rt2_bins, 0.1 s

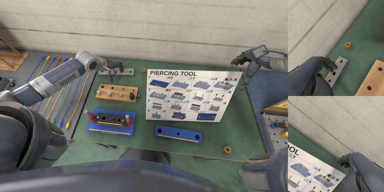R 432 -300 326, 0 0 -100, 100 0 0, 96, tips 15 -12 123, 21 106 124, 4 106 125, -13 107 122, -28 104 102. L 525 234 104, -1 -1 -100, -92 38 1, 82, tips 15 2 125, 24 -95 125, 7 -96 125, -10 -40 66, -22 -39 59. Base. Head 8 62. Camera 97 9 694, 46 7 -88, 14 -99 0

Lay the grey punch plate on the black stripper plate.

0 128 128 128 128 128 128 0 128 128 128 128 128 128 128 128 128 128 128 128 128 128 128 144 136 122 128 128 155 37 128 128 128 128 128 128 128 128 128 128 128 128 128 128 128 128 128 128 128 128
